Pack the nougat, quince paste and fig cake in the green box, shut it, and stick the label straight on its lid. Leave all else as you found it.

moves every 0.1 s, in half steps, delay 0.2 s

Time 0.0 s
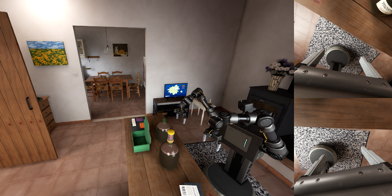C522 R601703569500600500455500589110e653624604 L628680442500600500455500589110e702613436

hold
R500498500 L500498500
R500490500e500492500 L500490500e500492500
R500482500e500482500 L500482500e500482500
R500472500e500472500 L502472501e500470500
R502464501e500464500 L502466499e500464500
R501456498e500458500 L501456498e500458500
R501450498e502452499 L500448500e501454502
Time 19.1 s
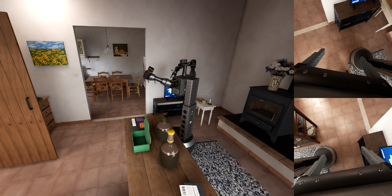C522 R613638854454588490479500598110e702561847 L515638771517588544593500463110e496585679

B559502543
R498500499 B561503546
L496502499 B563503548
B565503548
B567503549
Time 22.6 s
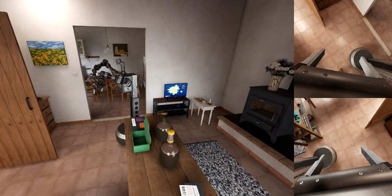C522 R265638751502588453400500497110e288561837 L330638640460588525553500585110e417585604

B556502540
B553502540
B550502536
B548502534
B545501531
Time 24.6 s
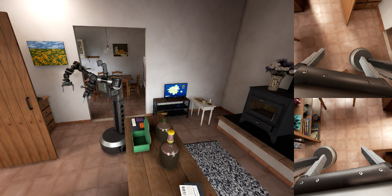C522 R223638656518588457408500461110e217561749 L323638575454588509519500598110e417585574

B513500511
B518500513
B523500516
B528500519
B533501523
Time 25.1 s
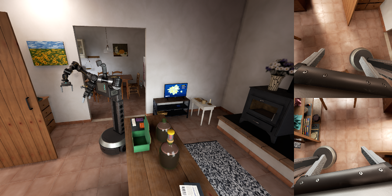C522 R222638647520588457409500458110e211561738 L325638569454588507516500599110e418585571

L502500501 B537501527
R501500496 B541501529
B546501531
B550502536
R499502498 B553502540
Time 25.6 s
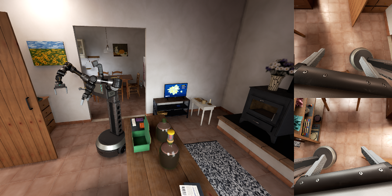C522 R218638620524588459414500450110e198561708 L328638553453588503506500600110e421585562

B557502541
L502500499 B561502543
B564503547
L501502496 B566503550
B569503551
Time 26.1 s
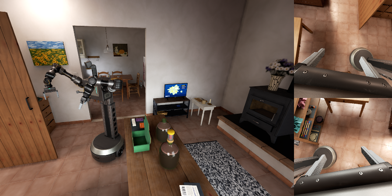C522 R217638577529588463422500437110e184561659 L335638527453588496492500600110e426585550

B572503551
B574504554
B575504555
B577504556
B577504555
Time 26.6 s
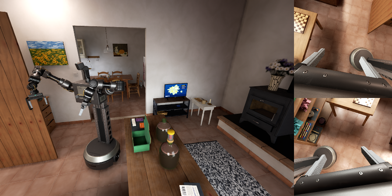C522 R224638523536588470435500424110e176561596 L351638496455588487473500596110e436585536

B578505557
B578505557
R504498501 B579505557
B579504556
B579504555
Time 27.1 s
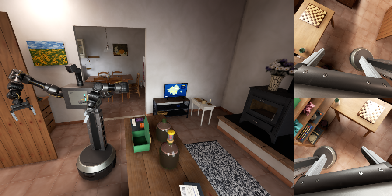C522 R245638467541588478453500412110e183561528 L374638466459588478453500588110e448585523

B577504555
B576505557
B573504554
B572504550
B570504549
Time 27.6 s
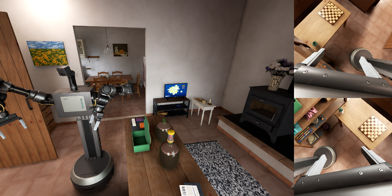C522 R276638415545588487472500404110e202561463 L402638442464588470436500577110e463585513

B567504548
B565503545
B561503541
B559503540
R499498504 B555502537
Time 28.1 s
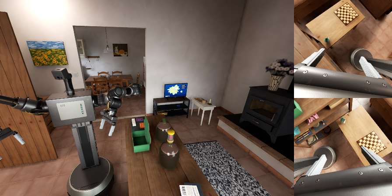C522 R312638377547588495490500401110e230560412 L431638426470588464423500564110e478585507

B551502533
B546502531
L498498501 B542502529
B539501524
B534501520
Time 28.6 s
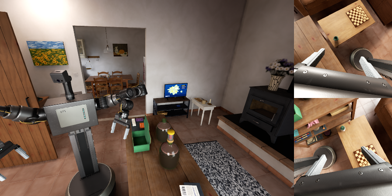C522 R344638353547588502504500400110e257560376 L455638418475588460415500553110e489585505

R498500499 B529501517
R496500501 L496498501 B524500515
R495498503 B520500510
B515500508
B510500507
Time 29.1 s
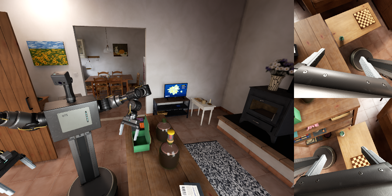C522 R363638340546588506511500401110e272561359 L469638413478588458411500546110e496585503

hold
hold
hold
hold
hold
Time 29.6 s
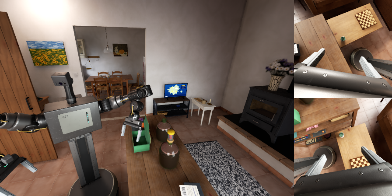C522 R366638338546588506513500401110e275561356 L471638412479588458411500545110e497585502

hold
hold
hold
hold
hold
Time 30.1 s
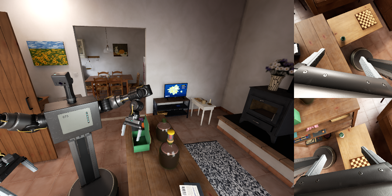C522 R367638338546588506513500401110e275561356 L472638413479588458410500545110e497585502

hold
B500500501
B500500505
B500500513
B500500523
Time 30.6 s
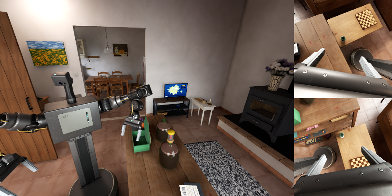C522 R368638338546588507514500401110e276561356 L472638414480588458410500544110e497585503

L501500502 B500500533
R504500501 L503500503 B500500541
B499500548
L501500502 B499500555
R501498502 B499500562
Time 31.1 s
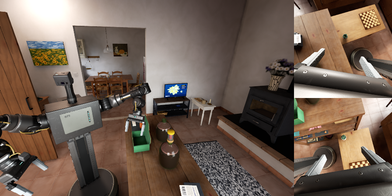C522 R384638342545588512525500403110e291561348 L479638429485588456406500533110e493585522

B500500568
L501500502 B499500573
B499500577
B499500581
B499500584
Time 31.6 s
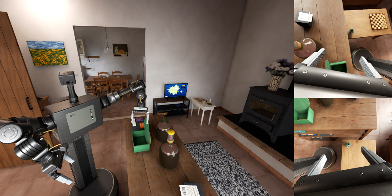C522 R417638356541588523548500413110e325560339 L487638464496588453400500509110e477585557

B499500586
B499500587
B499500587
B499500586
B499500584
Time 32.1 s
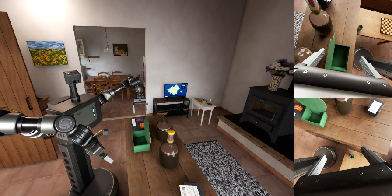C522 R450638384532588534573500431110e368560340 L484638508510588454402500478110e447585594

B499500581
B499500577
B499500572
B499500567
B500500560
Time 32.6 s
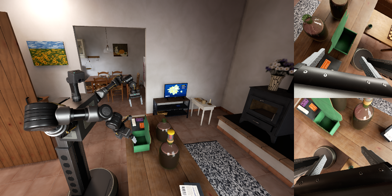C522 R474638421520588542590500457110e406560352 L468638549524588460414500449110e410585618

B500500552
L501500498 B499500545
B499500538
R499500498 B500500529
R499500498 B500500520
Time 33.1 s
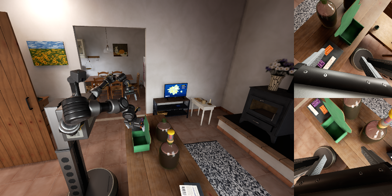C522 R481638442513588545596500472110e428560365 L455638568530588464423500436110e383585627

L503500497 B500500512
R499500496
hold
hold
hold
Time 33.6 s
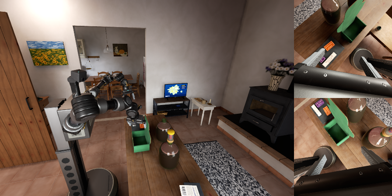C522 R483638447511588545597500476110e432561368 L451638572532588465426500433110e377585629

hold
L500500500
hold
hold
L508516502502502501468
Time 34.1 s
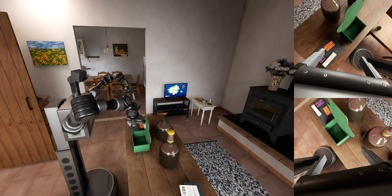C522 R483638447511588545597500476110e432561368 L451638572532588465426500433110e377585629

L519536506504506501500
L533564508506512502500
L545584511508516502500
L554604514511522503500
L558614515515528505500e573530472
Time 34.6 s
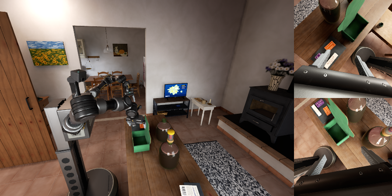C522 R482638447511588545597500476110e432561368 L457649573528590466421502439078e384589627

L558618515517534505500e583528458
L558618515517538505500e588530449
L559618513517538507500
L556618515515536506500
L550624513513534506500
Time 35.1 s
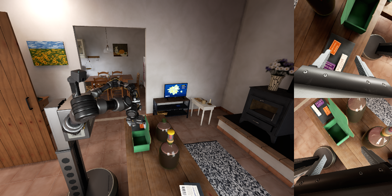C522 R482638447511588545597500476110e432560368 L472680577513595473406503465078e406598616

L542624513511530505500
L529616509507524504500
L519600506506518502500
L510576503
L504554501502504499500
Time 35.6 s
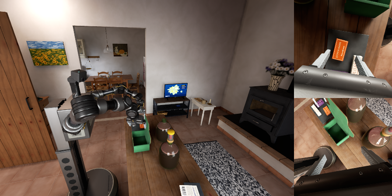C522 R483638447511588545597500476110e432561368 L482710580502598478401500490078e423615601

L499526502
hold
hold
hold
hold
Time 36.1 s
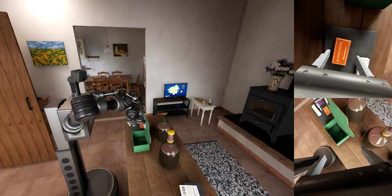C522 R482638447511588545597500476110e432561368 L482717580502598479400500491078e424620599

L504516499499498502500
L507534498
L505542497
L504536499500498500500
L502534501
L500530500
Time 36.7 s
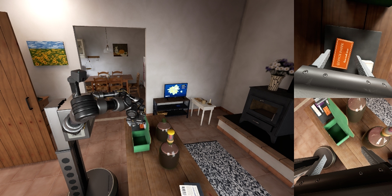C522 R483638447511588545597500476110e432561368 L483724580501598479401499490078e426625596

L498518499
hold
hold
L499500502500500500475
hold
hold
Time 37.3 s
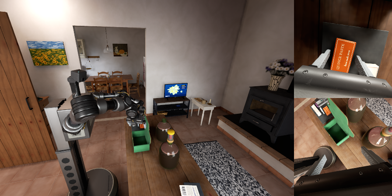C522 R483638447511588545597500476110e432561368 L483728580502598479401499490078e427628594

hold
hold
hold
hold
hold
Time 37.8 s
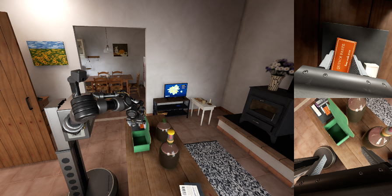C522 R483638447511588545597500476110e432561368 L483728580502598479401499490055e427628594

L500480500e499478504
L499458498
L493432488500494500500
L481420471502486501500
L467422449504472501500
L455436426505456504500
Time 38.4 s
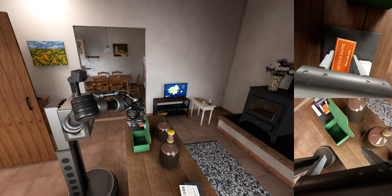C522 R483638447511588545597500476110e432561368 L481714576503598480401500483055e424619599

L451458412505444504500e487480515
L459472408505438504500e501486498
L471484410503434503500
L484490414503434503500
L498492416502434501500
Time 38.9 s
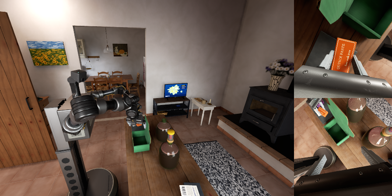C522 R482638447511588545597500476110e432561368 L471706554509599488423499436055e422614601

L506498418502432501500
L514500419501432498500
L519502414501434496500
L525504409499434496500e541510410
L527502404497436495500
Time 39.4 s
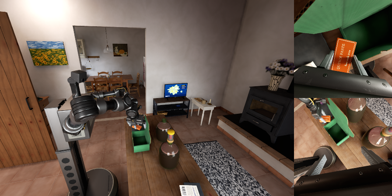C522 R483638447511588545597500476110e432561368 L474706532515599497472501404055e432617585

L528502398498440493500
L527506395498448493500
L527502397500462494500
L523502409499476496500
L519500429499488498500
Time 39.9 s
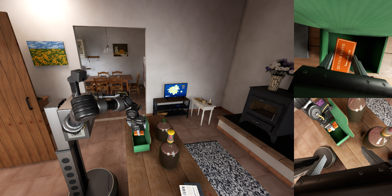C522 R483638447511588545597500476110e432560368 L480707509519598503515500401055e440621557

L512500453
L505500476
hold
hold
hold
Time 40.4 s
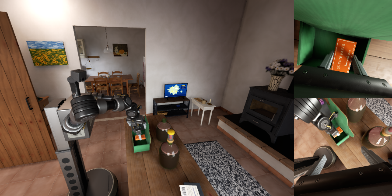C522 R483638447511588545597500476110e432560368 L483707497520598504521500402055e441622544

L500516500e502502494
L502534501501500498500
L502554501
L500566500
L499566502
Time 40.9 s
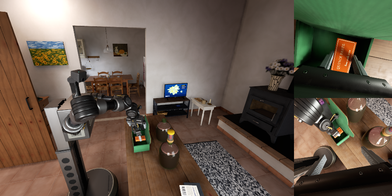C522 R482638447511588546597500476110e432561368 L484715497521598504520500402055e440626543

L499556502
L500542500
L498530499
L500522500
L500520500500500500512
